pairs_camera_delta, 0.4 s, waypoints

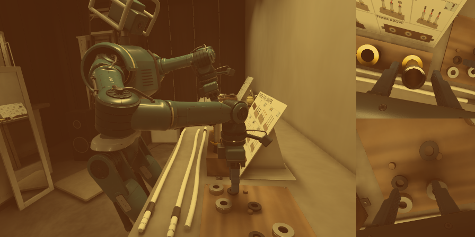R 163 184 601, 7 97 24, -15 24 -96, 54. L 154 -19 773, 33 93 18, -17 24 -96, 56. Base. Camera 388, -7 -97 -23

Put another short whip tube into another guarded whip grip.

R: position x=+0 y=+0 z=+0 | L: position x=+23 y=-52 z=+27 rotation rx=+0.0 ry=-0.1 rz=+0.1 | base forward=+0 left=+0 turn_left=+0.0
